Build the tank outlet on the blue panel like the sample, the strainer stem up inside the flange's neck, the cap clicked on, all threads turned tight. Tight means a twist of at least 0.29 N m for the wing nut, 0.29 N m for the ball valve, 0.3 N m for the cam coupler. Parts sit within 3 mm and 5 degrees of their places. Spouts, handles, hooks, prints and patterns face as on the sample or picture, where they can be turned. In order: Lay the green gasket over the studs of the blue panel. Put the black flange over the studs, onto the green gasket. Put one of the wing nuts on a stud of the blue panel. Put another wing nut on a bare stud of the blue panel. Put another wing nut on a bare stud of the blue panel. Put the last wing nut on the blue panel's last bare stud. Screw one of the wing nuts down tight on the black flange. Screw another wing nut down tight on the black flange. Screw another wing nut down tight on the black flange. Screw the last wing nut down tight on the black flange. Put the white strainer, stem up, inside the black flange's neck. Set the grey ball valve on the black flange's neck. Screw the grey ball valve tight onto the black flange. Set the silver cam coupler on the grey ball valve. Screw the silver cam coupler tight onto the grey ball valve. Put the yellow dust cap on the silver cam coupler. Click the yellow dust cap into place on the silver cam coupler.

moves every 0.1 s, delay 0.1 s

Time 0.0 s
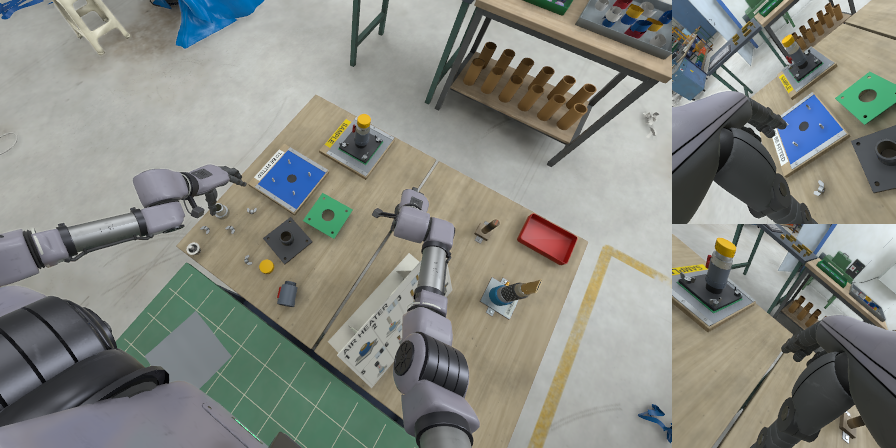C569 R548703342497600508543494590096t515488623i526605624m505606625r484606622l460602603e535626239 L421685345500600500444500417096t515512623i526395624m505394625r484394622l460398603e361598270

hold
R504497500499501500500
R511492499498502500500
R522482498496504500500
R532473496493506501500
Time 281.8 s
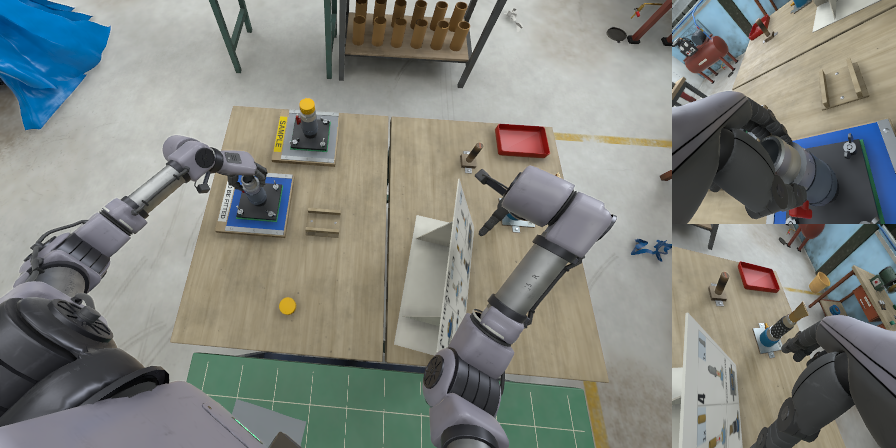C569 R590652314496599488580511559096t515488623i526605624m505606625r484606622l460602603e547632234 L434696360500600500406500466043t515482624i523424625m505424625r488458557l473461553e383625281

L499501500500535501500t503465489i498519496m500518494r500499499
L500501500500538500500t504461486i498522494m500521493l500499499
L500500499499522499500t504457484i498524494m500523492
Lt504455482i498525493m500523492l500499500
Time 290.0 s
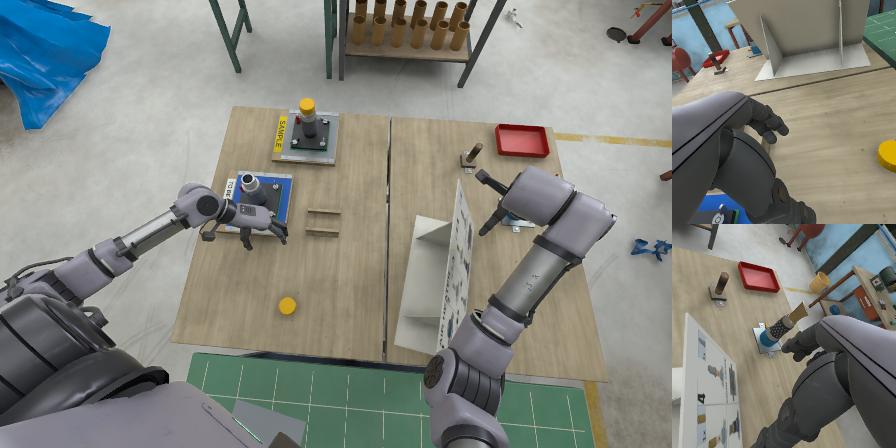C569 R590652314496599488580511559096t515488623i526605624m505606625r484606622l460602603e547632234 L450700314514594467404505473082t515502624i525405625m505405625r489460566l473462560e375626266

L507515473495481497500
L506515472495481497500
L506514473496482497500
L506514474496482497500
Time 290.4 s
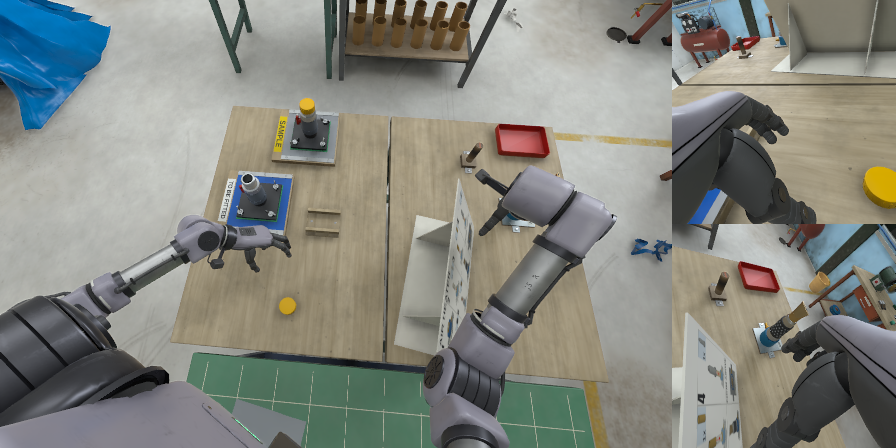C569 R590652314496599488580511559096t515488623i526605624m505606625r484606622l460602603e547632234 L453706303526590466415505448082t515502624i525405625m505405625r489460566l473462560e375628252

L506514473496482497500
L505513473495482497500
L505512473495481497500
L505512474496481497500
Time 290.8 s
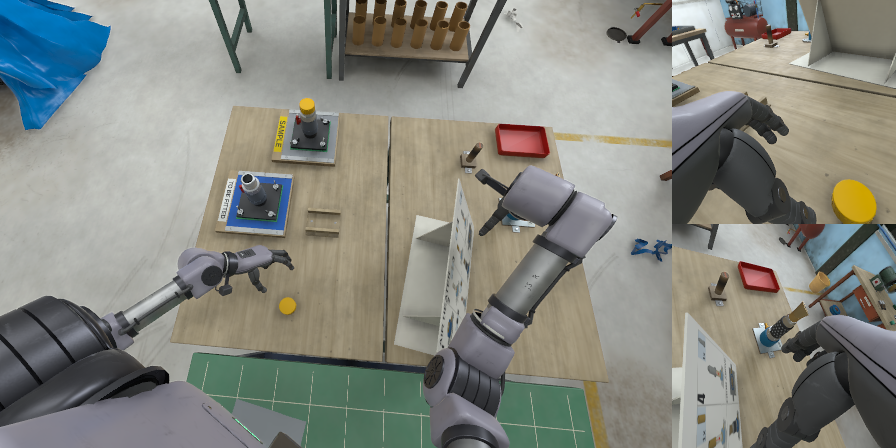C569 R590652314496599488580511559096t515488623i526605624m505606625r484606622l460602603e547632234 L456711292539587469432504427082t515502624i525405625m505405625r489460566l473462560e378631234

L505512473496482497500
L504512473496482498500
L504511475496482498500
L504509479496485498500
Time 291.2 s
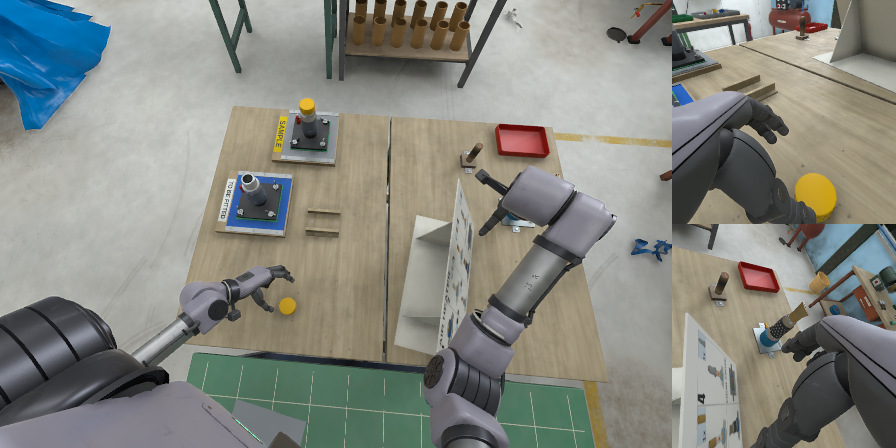C569 R590652314496599488580511559096t515488623i526605624m505606625r484606622l460602603e547632234 L458716281549583476453502412082t515502624i525405625m505405625r489460566l473462560e386632216

L503507484497489499500
L502503492499494499500
hold
L500500500500500500500
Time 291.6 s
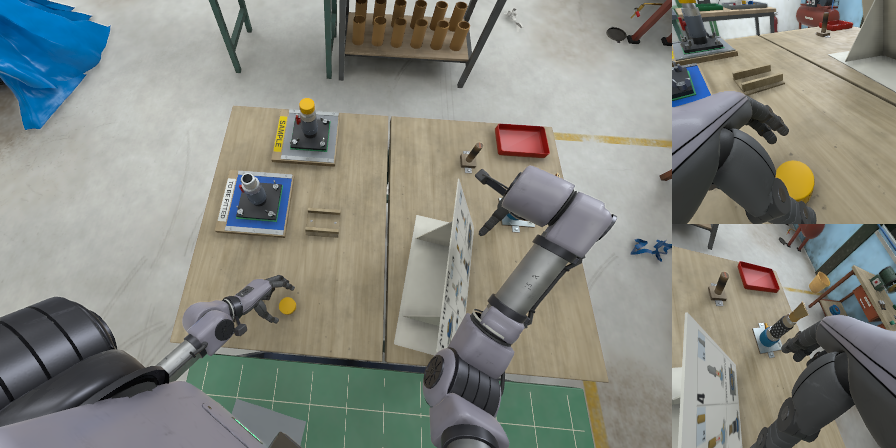C569 R590652314496599488580511559096t515488623i526605624m505606625r484606622l460602603e547632234 L460718276554582480466500406082t515502624i525405625m505405625r489460566l473462560e393631205

hold
L500500500
L500501500t500497500i500502500m500502500
L501505499t500494500i500505500m500505500
L502510499t500494500m500505500
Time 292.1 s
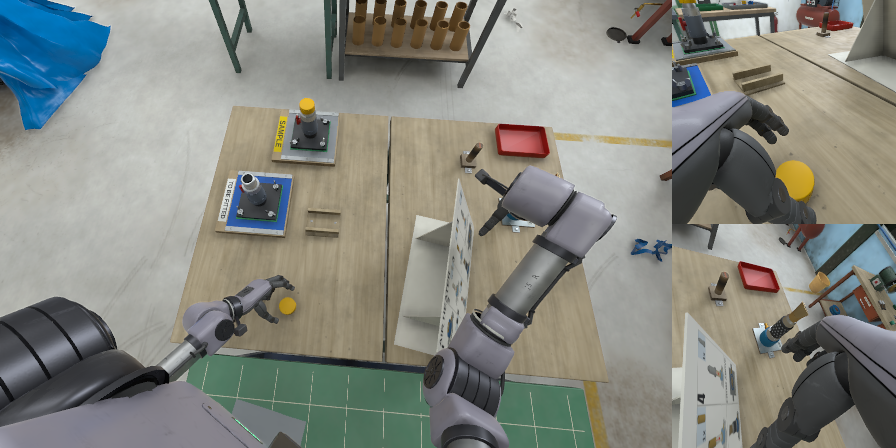C569 R590652314496599488580511559096t515488623i526605624m505606625r484606622l460602603e547632234 L459718276554582480466500406081t515501624i525405625m505405625r489460566l473462560e393631205

L504515498t500494500i500505500m500505500
L504518499t500494500i500505500m500505500
L504516499t500494500i500505500m500505500
L502511499t500495500i500505500m500505500
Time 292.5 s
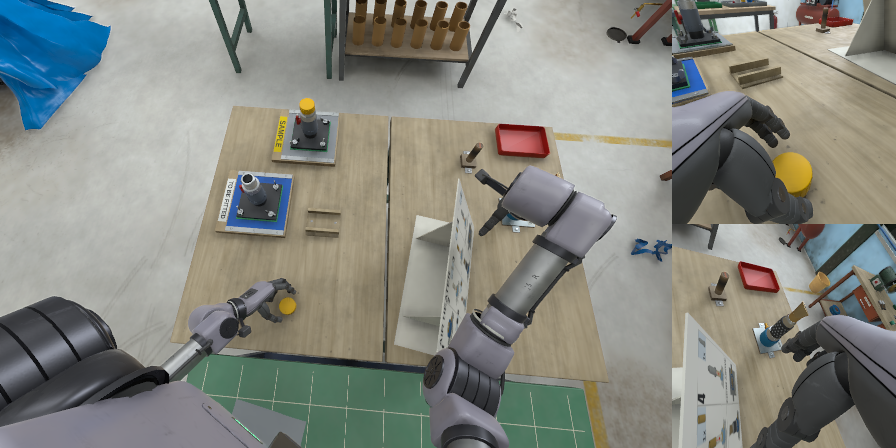C569 R590652314496599488580511559096t515488623i526605624m505606625r484606622l460602603e547632234 L461724275554582480466500406067t515494624i524412625m505412625r489460566l473462560e396634207

L501506499t500495500i500505500m500505500
Lt500495500i500505500m500505500
Li500505500m500505500
Lt499496500i500505500m500505500
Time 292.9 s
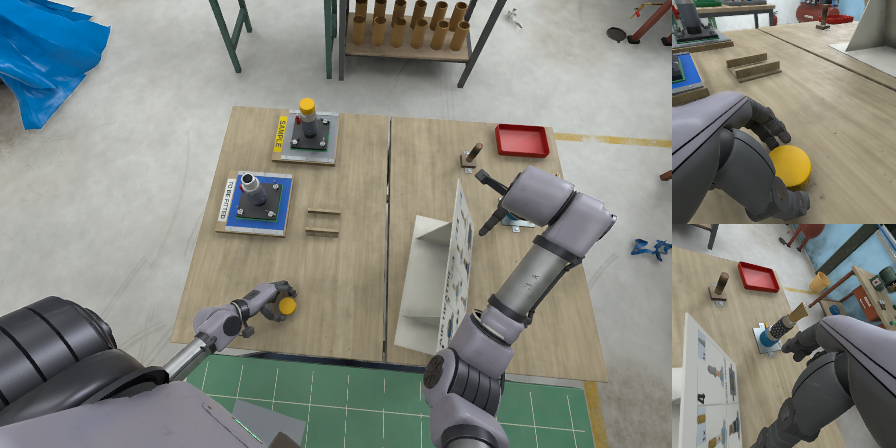C569 R590652314496599488580511559096t515488623i526605624m505606625r484606622l460602603e547632234 L461727275554582480466500406055t516488624i524418625m505418625r489460566l473462560e397635207

Lt499496500i500505500m500505500
Lt500496500i500505500m500505500
Lt500496500i500505500m500505500
Lt500499500i500501500m500501500
